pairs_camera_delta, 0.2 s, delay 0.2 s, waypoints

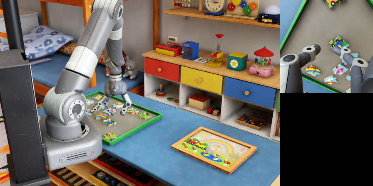R -116 94 1726, 2 92 39, -99 -2 11, 29, tips 0 -27 176, 30 122 159, 0 25 178, -30 121 161. Base. Camera 845, -2 -92 -39

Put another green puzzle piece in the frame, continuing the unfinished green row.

position x=-32 y=+1 z=+20 rotation rx=+0.4 ry=-6.1 rz=-2.3 grip=-1 thumb thumb_x=+0 thumb_y=+0 thumb_z=+0 index index_x=+0 index_y=+3 index_z=-3 ring ring_x=+0 ring_y=+5 ring_z=-5
